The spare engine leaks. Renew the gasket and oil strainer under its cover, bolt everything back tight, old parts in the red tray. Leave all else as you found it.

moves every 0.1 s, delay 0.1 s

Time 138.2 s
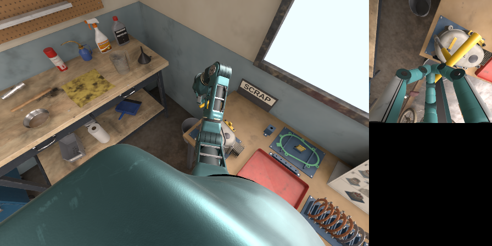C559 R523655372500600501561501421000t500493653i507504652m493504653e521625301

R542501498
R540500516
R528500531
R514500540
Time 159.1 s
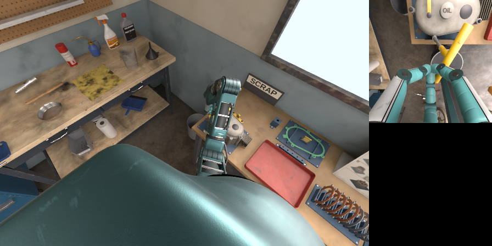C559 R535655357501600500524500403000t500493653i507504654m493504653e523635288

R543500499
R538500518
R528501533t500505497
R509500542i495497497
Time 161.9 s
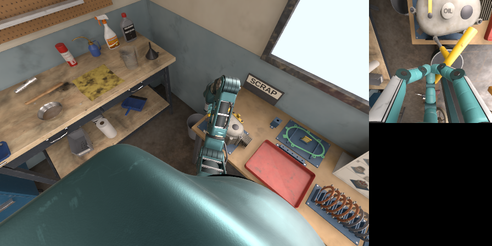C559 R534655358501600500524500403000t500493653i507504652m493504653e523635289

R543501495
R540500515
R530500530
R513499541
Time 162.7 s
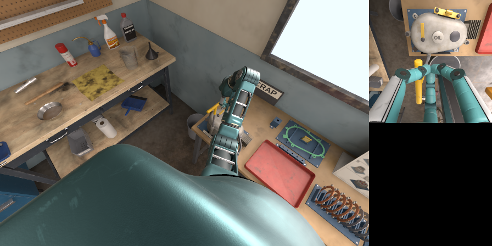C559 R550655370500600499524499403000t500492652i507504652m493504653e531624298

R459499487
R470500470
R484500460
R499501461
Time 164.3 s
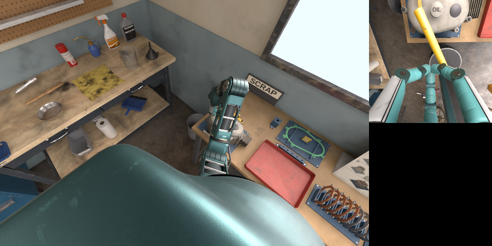C559 R538651355501600500520500402000t500492652i507504652m493504652e524635289

R512495520500514500500t500479501i518510501m483510501
R511496517500513500500t500486500
R508497512500509500500i507504500m493504500
R504498506500505500500i502501500
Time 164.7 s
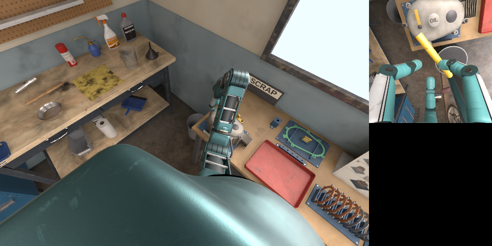C559 R543649362500600499502499400038t500472652i524514653m477513653e526630293

hold
Rt500501500
hold
R501500500501499500500
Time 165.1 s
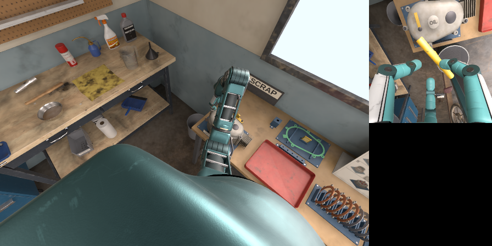C559 R543649363500600499500499400040t500472652i525514653m476514652e526629295

R503501499502496502500i499499500
R506502497503493504500
R509504494504490506500
R510509494505489507500
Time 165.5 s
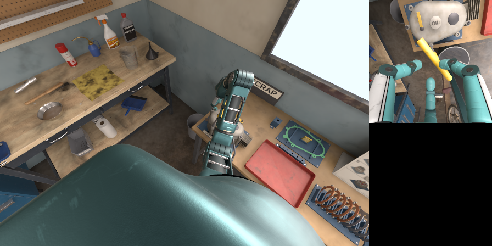C559 R545649362496600502506503400039t500472652i524514653m476514652e528630293

R506519496503492505500
R501529500501496503500t500502500i497498500m502499500
R498534501t500508500i495497500m507496500
R499533501t500510500m509495500
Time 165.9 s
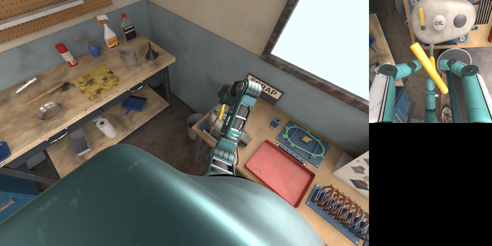C559 R546658361489599505516507402036t500473652i523513653m477513652e530633289

R500527500t500504500i495497500m504497500
R501521500t500504500i495497500m504498500
R501512499t500507497i489494495m510494495
Rt500501500i498499500m502499500
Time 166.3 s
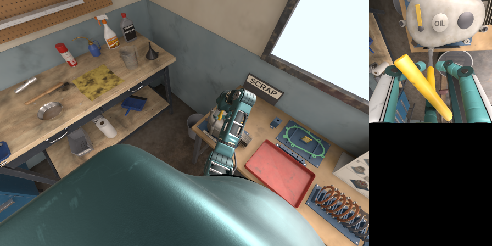C559 R546669361489599505516507401022t500481652i517510653m483510653e529635285

Rt500505498i492495496m507496496
Rt500512494i484491491m515491491
Rt500517491i478488486m521488486
R500499501500500499500t500514493i483490489m517490489
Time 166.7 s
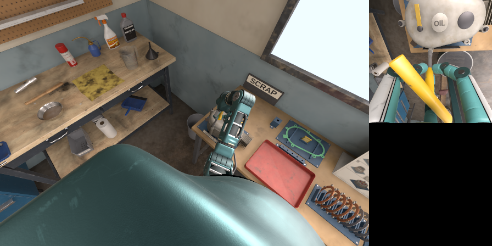C559 R546669361490599505516507401009t500485651i510506650m489506650e529636285

R497499502499500497500t500517491i481489486m520488486
R493498503498500494500t500520489i477487483m524486483
R491498503497500493500t500521488i477486482m524486482
R492499504497497493500t500521487i476486481m525485481
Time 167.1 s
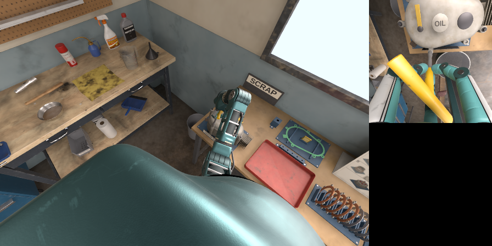C559 R545669362495600503516504401008t500486651i509505650m490506650e527636286

R495499502498481495500t500522487m525485480
R499499501499463498500t500522486i475486480m526485479
R502499500500453500500t500524485i473484478m528483477
R501499500500454501500t500527482i471483474m531482473
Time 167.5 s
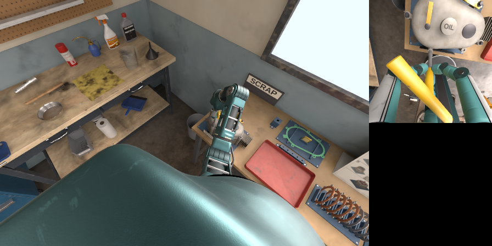C559 R544669363501600500549500413007t500486650i509505649m490506650e527634289

R500499500501470501500t500528480i469482471m532481470
Rm532481470
R500499499500498500500
Rt500528481m532481471
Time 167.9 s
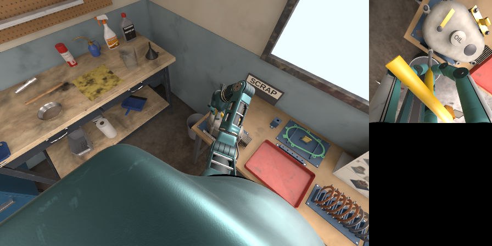C559 R543669363500600501576501435007t500486650i509505649m490506650e531630293

hold
hold
hold
R500490500
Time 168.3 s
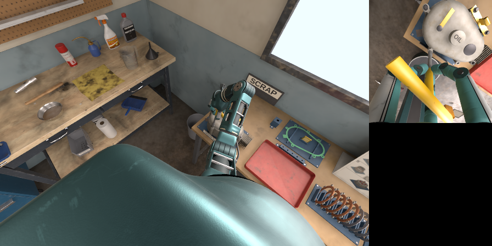C559 R543669363500600501576501436007t500486650i509505649m490506650e531629293

R500479500i470482472m532480470
R504470498500502500500i470482472m532480470
R511469494500505500500i470482472m532480470
R524479489500511500500i470482472m532480470
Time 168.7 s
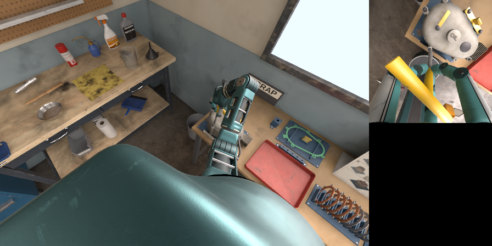C559 R545660362500600501575500434007t500486650i509505649m490506650e532628294

R536492483500517500500m532480470
R544499479499521500500m532480470
R546499478500522500500m532480470
R545500479500521500500m532480470
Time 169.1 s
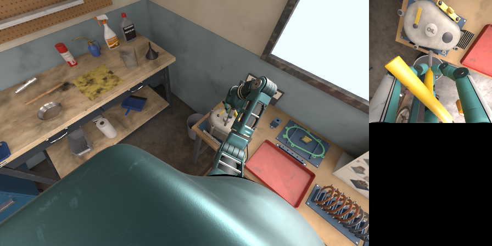C559 R560657355500600500557500418007t500486650i509505649m490506650e537628291

R543500480500520500500m531480470
R537499483500517500500m531480470
R531500485500514499500m531480470
R523501489500511499500i470482473m531480471
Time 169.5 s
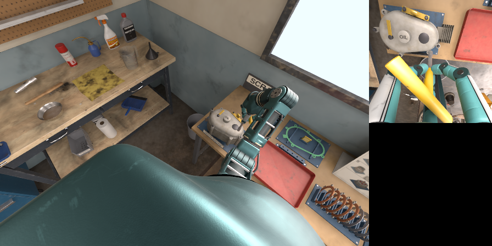C559 R576657347499600501533501406007t500486650i509505649m490506649e544629285

R515503492500508500500i470482473m531479471
R507502496i470482473m531479471
Ri470482473m531479471
R500499501500500499500i470482473m531479471
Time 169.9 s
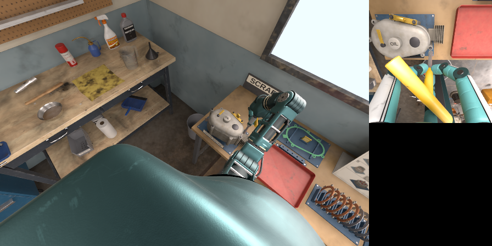C559 R582658344500600501524501403007t500486650i509505649m490506649e546629283

Ri470482473m531479471
Ri470482473m531479471
R500500499t500528480i470482473m531479470
R500505499500501500500i470482473m531479470
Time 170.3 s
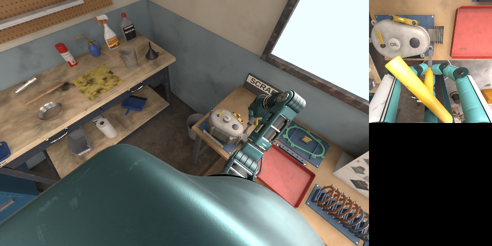C559 R582658344500600501524500403007t500486650i509505649m490506649e546629283

R500511499500502501500i470482473m531479470
R500517499501503501500i470482473m531479470
R500519498501503501500i470482473m531479470
R500518498501503501500i470482473m531479470
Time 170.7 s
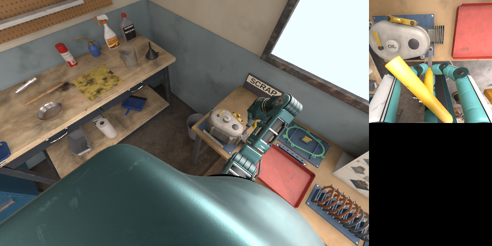C559 R582663344499600501520501402007t500486650i509505649m490506649e545631282

R500513499i470482473m531479470
R500508499501502500500i470482473m531479470
R499504500500501500500i470482473m531479470
R499503500i470482473m531479470
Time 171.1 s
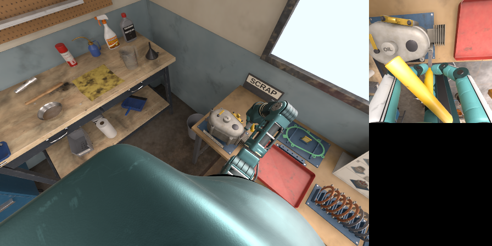C559 R582668344499600502517502402007t500486650i509505649m490506649e543633279

R500502500500500500500i470482473m531478470
R500502500500504500500i470482473m531478470
R500501500500506500500i471482473m531478470
R500501500500498500500i471482473m531478470
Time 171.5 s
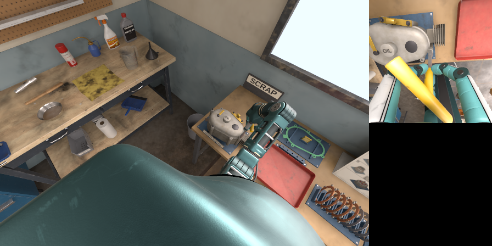C559 R582670344499600502514502401007t500486650i509505649m490506649e543633279

R500501499500489500500i471482473m531478470
R500502500500493500500t499529480i471482473m531478470
R500502500500502500500t499529480i471482474m531478471
R500501500500505500500t499529480i471482474m531478471
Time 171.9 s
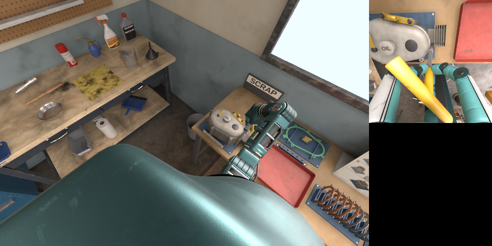C559 R582670344499600502521502402007t500486650i509505649m490506649e543633279

Rt499529480i471482474m531478471
Rt499529480i471482474m531478470
Rt499529480i471482474m531478470
R500501500t499523486i477486482m525483480
Rt500508496i491495495m509493494
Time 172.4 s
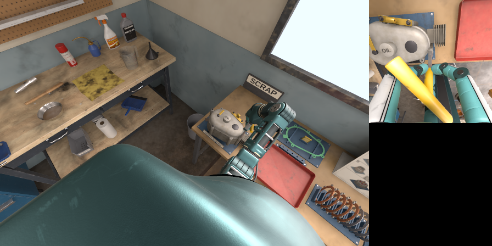C559 R582671344499600502517502402007t500486650i509505649m490506650e543633279

Rt500499500i501500500m500500501
Rt500499500m499500500
R500501500t500499500i501501500m499501500
Rt500499499i501501499m498501499
Rt500494500i507504500m494503500
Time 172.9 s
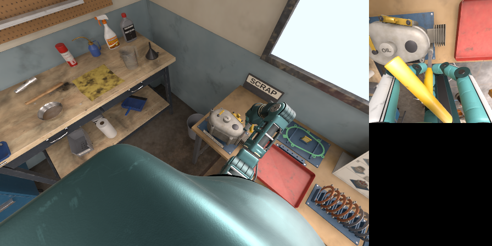C559 R582670344499600502517502402012t500483651i511506650m488507650e543633279

Rt500489501i513507502m489506501
Rt500489502i511506503m490506502
Rt500495501
R499498500t500499501i503502501
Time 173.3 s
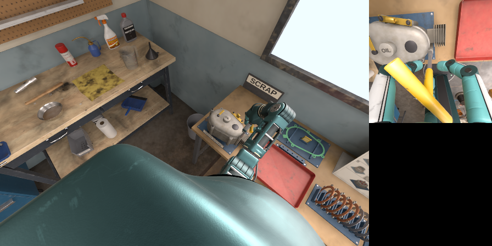C559 R582671344499600502517502402034t500473652i521512652m479512651e543633279

R497489502499500499500m499501501
R494479504498500499500
R495471503498500499500
R498468501
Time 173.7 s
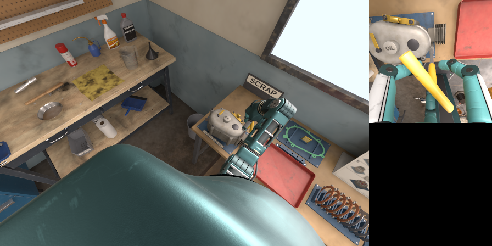C559 R580665345500600500517500402037t500473652i523513652m476514652e543632281

R500468500
R499470500500501500500t500503500i498499500m502499500
R493478500500508500500t500505500i496498500m504498500
R486487501500515500500t500505500m504497500
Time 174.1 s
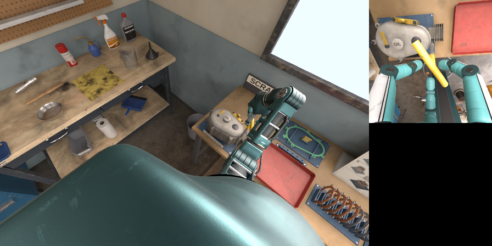C559 R580652345500600500516500401035t500474653i522513652m477513652e545629284

R480498502500518500500t500505500i496498500m504497500
R479505502500517500500t500505500i496498500m504497500
R484511499499511500500t500505500i496498500m504497500
R491513497t500505500i496498500m504497500
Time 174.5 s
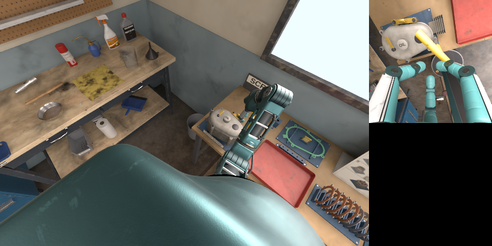C559 R572652345500600500492500400024t500481653i518510652m482510653e540632284

R497510493500501500500t500505500i496498500m505497500
R501505490t500505500i496498500m505497500
R505502485t500505500i496498500m505497500
R508500481t500505500i496498500m505497500
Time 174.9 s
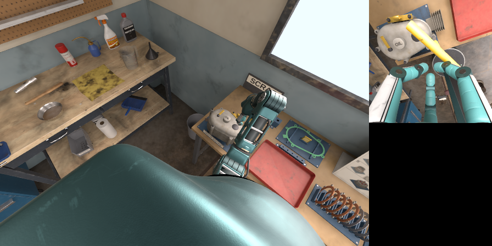C559 R571655342500600500490500401012t500487653i514508652m487507653e537635281

R516500478t500505500i496498500m505497500
R525499480t500505500i496498500m505497500
R535500489t500505500i496498500m505497500
R541500502i496498501
